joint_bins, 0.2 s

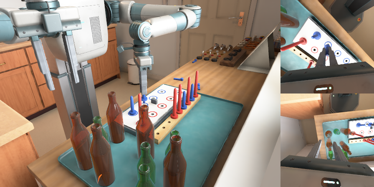R joints 103 66 -79 117 -74 108 -111, 484 -382 313, 0 0 -100, 26 97 0, 50. L joints 87 17 -93 120 -95 88 -26, 445 -4 110, 0 0 -100, -77 64 -1, 13. Torso joints 714. Base. Camera 909 -606 498, -55 69 -47, 80 60 -5

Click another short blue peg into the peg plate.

129 128 128 127 129 129 128 100 130 128 128 129 129 127 129 0 126 128 128 128
